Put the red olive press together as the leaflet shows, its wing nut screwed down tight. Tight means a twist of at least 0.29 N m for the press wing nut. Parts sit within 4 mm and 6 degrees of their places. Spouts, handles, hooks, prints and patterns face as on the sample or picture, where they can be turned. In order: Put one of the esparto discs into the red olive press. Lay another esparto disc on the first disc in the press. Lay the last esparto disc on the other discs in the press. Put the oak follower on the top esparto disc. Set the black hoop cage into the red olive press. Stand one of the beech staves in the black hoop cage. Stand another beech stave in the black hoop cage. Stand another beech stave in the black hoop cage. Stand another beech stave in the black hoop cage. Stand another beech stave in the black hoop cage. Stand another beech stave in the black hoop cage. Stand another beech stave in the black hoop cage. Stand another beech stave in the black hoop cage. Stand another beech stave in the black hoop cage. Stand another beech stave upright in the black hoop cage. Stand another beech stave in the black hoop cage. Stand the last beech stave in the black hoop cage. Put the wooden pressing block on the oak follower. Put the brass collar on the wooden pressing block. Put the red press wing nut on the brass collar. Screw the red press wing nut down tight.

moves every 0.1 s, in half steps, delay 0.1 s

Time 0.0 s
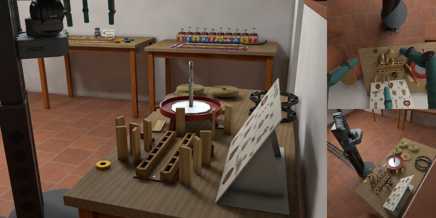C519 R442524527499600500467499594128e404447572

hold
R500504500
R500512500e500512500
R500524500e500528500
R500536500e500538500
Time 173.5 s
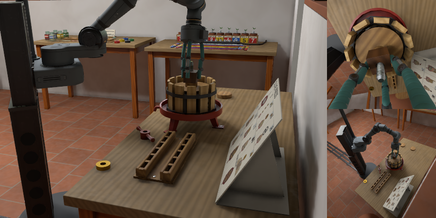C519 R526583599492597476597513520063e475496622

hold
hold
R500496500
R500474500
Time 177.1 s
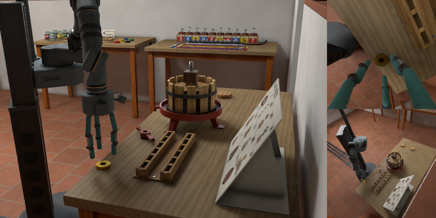C519 R448623509499600500599501486066e436503544

R500544500502500499500
R500548500
R500540500499500498500
R501526502
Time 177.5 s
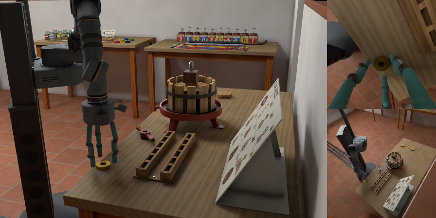C519 R448632509499600501599501486066e437510540

R501512502
hold
hold
R500498500500500500469
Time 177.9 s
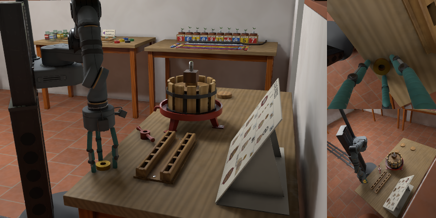C519 R448636509500600501599500486066e437512539

hold
hold
hold
hold
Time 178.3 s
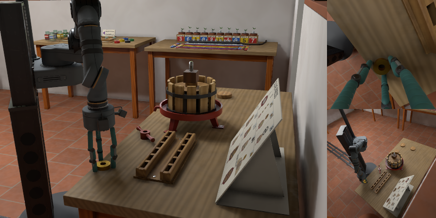C519 R448636509500600501599500486051e437512539

hold
hold
hold
hold
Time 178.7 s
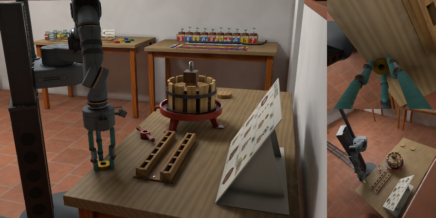C519 R448636509500600501599500486045e437512539

hold
R503478503
R508452510
R523430529
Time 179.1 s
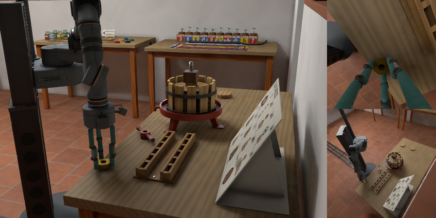C519 R448632509500600501599500486044e437510540

R540420550
R555422564
R560430572
R562436576
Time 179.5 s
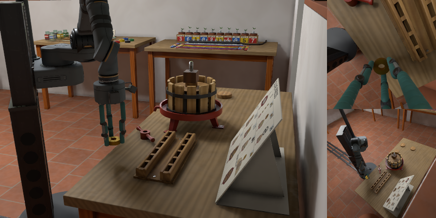C519 R458616521500600500599500486044e441498553

R564440577
R565442579
R564442577
R564442577
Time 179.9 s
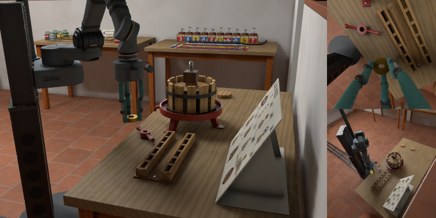C519 R472602538500600500599500486044e446489571

R564442577
R567444578
R567444578
R565444579
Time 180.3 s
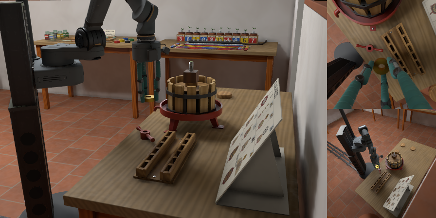C519 R486589555499600500599501486044e449484587

R564444577
R564444577
R565444579
R565446579
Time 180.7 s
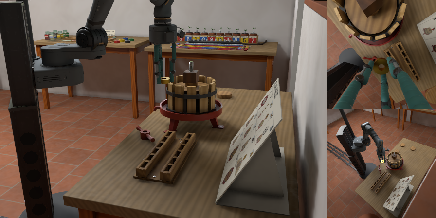C519 R501577572499600500599501486044e453482599

R565448579
R568452580
R568458580
R564470575
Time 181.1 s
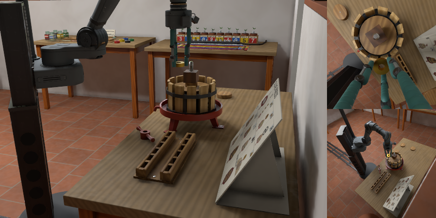C519 R515566590499600500599501486044e459484607

R555484566
R540496549
R526502531
R512502514
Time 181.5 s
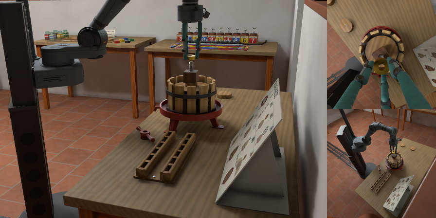C519 R526563603499600500599501486044e468489613

hold
hold
hold
R499508498
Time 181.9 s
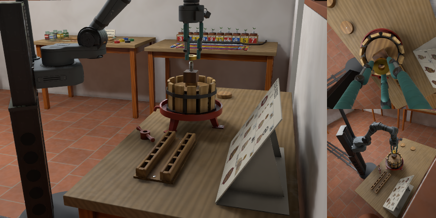C519 R527563604500600500599500486044e469490614

R499518498
R501524497
R502528499
R500534500
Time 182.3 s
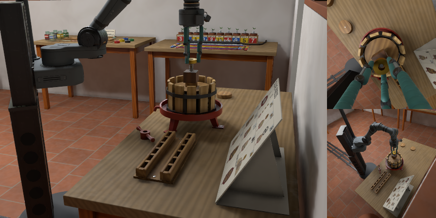C519 R527568604499600500599501486044e469490614

R498536501498500501500
R498528501
R500520500500500500500
R499510498
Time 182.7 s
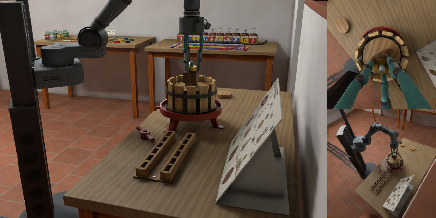C519 R527575604499600499599501486044e470491615

hold
hold
hold
R500500500500500500514
hold
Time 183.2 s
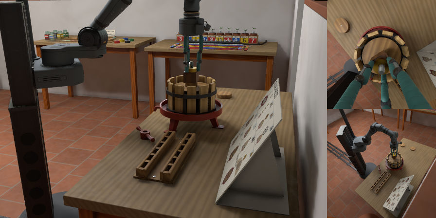C519 R527576604499600500599501486044e470491615

hold
hold
hold
hold
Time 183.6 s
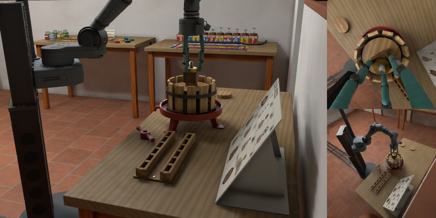C519 R527576604499600500599501486059e470491615

R500490500
R500470500
R489462489502502499506
R468470470506508500500
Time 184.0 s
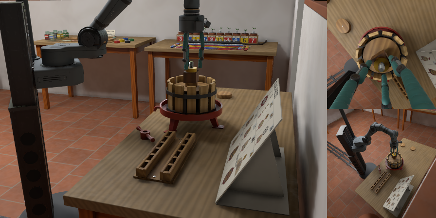C519 R527572603499600500599501486058e470491615

R446494453509512501500
R430524440512516502500
R425546438514518503500
R427558439514516503500
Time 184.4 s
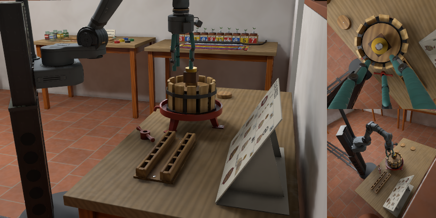C519 R514573593499600508597502476064e462486609

R429566443512516502500
R430572451512518502500
R434578456512516504500
R438584461512516504500
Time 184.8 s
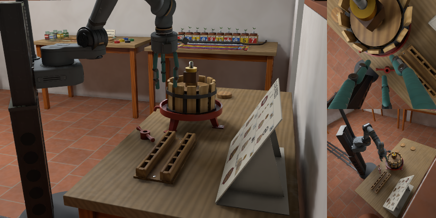C519 R498588581500598518593506464064e456485598

R442588464512516504500
R444590469510516504500
R448586474508514503500
R457576479507510501500
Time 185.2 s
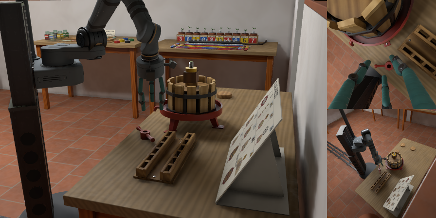C519 R485608574500596527588513454064e457491583

R468560485505508502500
R481542491503506503500
R490524496
hold
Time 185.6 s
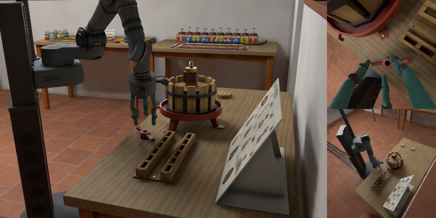C519 R479620571500595532585517450064e458499573

hold
hold
hold
R502516504
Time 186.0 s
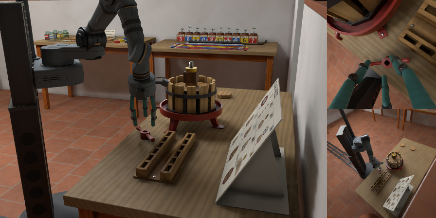C519 R479620571500595531585516450064e458500572

R500534506
R500546506
R501548508500502500500
R501538508
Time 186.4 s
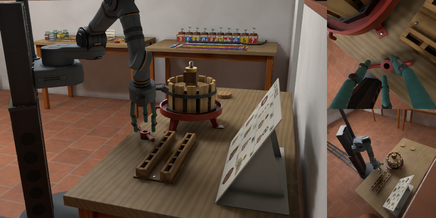C519 R479628572500595532585517450064e461504570

R502526504499500498500
R500512500
hold
hold
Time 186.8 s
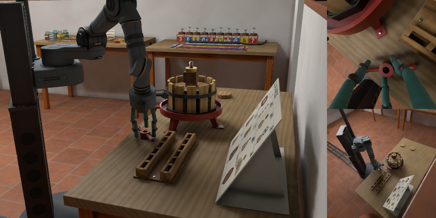C519 R479633573500595531585516450064e463509569

R501500502500500500472
hold
hold
hold
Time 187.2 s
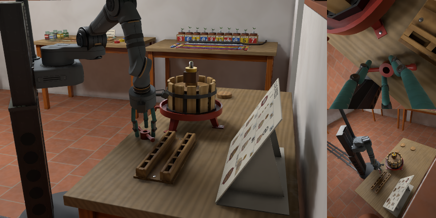C519 R479633573501595531585516449055e463509569

hold
hold
hold
hold
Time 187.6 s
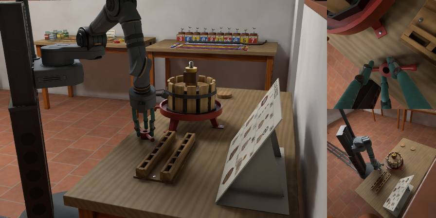C519 R479633573500595531585516449045e463509569

hold
hold
R503474501500502500490
R506446504
R516418513500506500500
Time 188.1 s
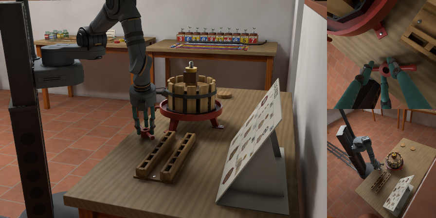C519 R480629573501595531584516449044e462507570

R529398523500512500500
R540390529500516500500
R546392533501518502500
R551396535501518502500
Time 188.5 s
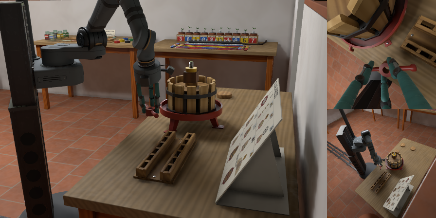C519 R486607578504595530579516440044e457493581

R554400536500518500500
R557402539500520500500
R561404544502522499500
R566410544501522497500
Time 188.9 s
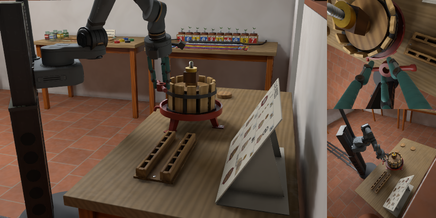C519 R499585586507596528569516429044e453484595

R571414546501522497500
R574420549502522499500
R575428551502522499500
R575446551501522497500
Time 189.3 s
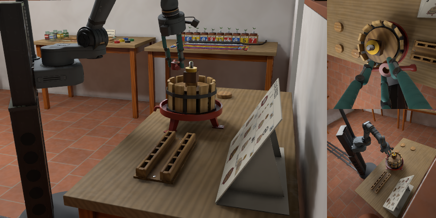C519 R515566597512596527555516418044e454482603

R569466547501520497500
R552484537501514497500
R535496522501508497500
R516500508
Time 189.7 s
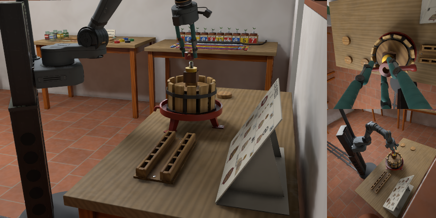C519 R528560606516595525545516412044e460485608

hold
hold
hold
R497506499500498500500
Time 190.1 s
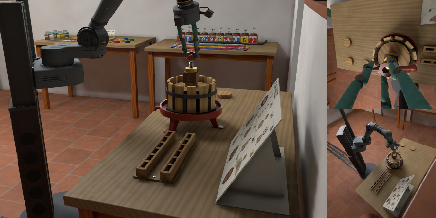C519 R529561607517595526544516412044e461486609

R496514500500494500500
R498518501
R500516500
R498514501
